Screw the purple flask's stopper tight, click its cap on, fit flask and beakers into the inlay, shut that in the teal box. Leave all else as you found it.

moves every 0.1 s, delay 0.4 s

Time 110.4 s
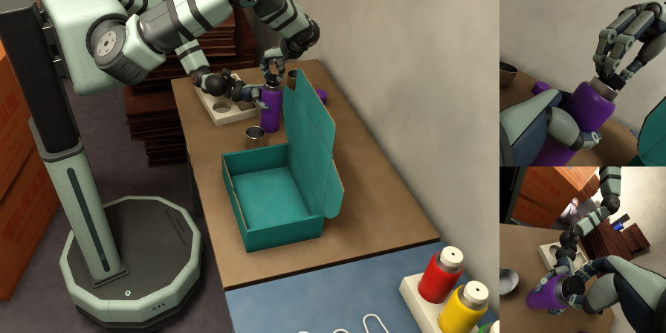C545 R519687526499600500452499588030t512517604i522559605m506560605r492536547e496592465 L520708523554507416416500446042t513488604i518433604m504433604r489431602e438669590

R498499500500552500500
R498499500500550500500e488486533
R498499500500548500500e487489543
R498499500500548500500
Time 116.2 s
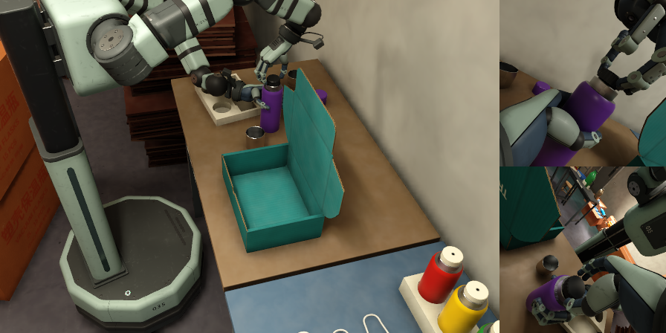C545 R519687527500600500417500444037t513515604i520564605m505565605r492534555e493608503 L520708524554507416416500446042t513488604i518433604m504433604r490432602e438668590

Rt504538483i498481494m500484493r500500497
Rt504539482i497477493m499481493
R498501499500504500500r500500498
R498501499500522500500r500500498
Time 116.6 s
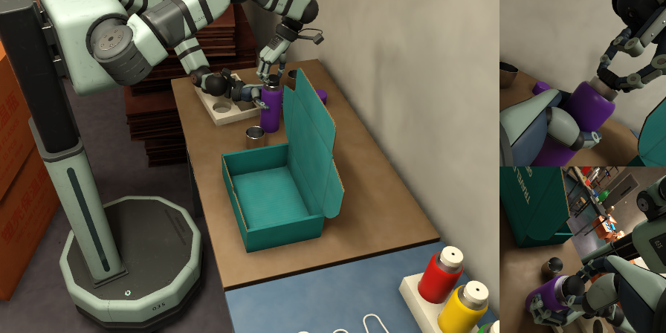C545 R519687526500600501419501441031t513518604i520562605m505561604r492534554e493608503 L520708523554507416416500446042t513488604i518433605m504433604r491431602e438669590

R499501499500542500500r500500498
R500501498500552501500
R499500498500555501500t505540481r500501498
R499500499500555500500
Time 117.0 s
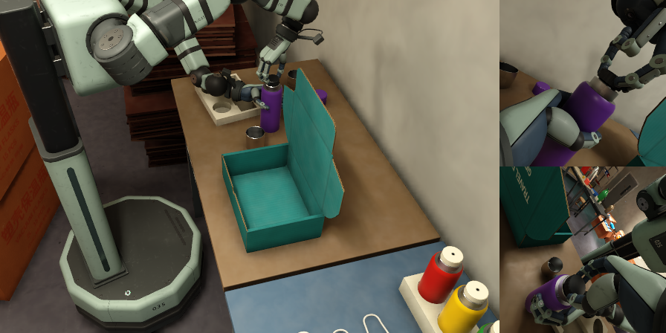C545 R519687526501600500416501445029t512519604i519561605m504560604r492534551e494608501 L520708524554507416416500446042t513488604i518433605m504433605r491431602e438669590

R499500500500555500500 Lt504462488i498522496r499508498
R499500500500555500500m501482493r500501498e497477465
R499500499500555500500
R499499498500555500500
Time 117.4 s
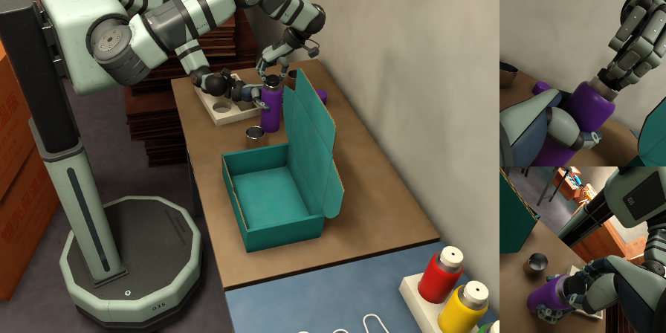C545 R519687526500600500401500516030t512518604i519561605m503560604r492534549e498602486 L520708523554507416416500446042t513488604i518433605m504433604r491431602e438669590

R499499499500555500500
R499499499500555499500
R499499499500555499500
R499499499500555499500
